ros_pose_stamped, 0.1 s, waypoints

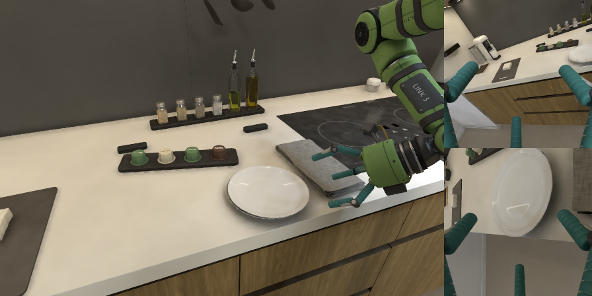R 144 -378 94, 60 -55 -58, -80 -44 -41, 102. L 421 111 378, 26 -96 -9, -96 -27 5, 102. Camera 494 -25 448, -27 -81 -51, -95 32 -2
right_pose: {position: {x: 0.1438, y: -0.3778, z: 0.0939}, orientation: {x: 0.715, y: -0.526, z: 0.457, w: 0.050}}
right_gripper: {position: 0.1020}
left_pose: {position: {x: 0.4213, y: 0.1108, z: 0.3779}, orientation: {x: 0.596, y: -0.432, z: 0.526, w: 0.425}}
left_gripper: {position: 0.1020}

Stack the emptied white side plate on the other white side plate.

right_pose: {position: {x: 0.1433, y: -0.3781, z: 0.0973}, orientation: {x: 0.713, y: -0.527, z: 0.460, w: 0.050}}
left_pose: {position: {x: 0.4204, y: 0.1112, z: 0.3775}, orientation: {x: 0.597, y: -0.432, z: 0.526, w: 0.425}}
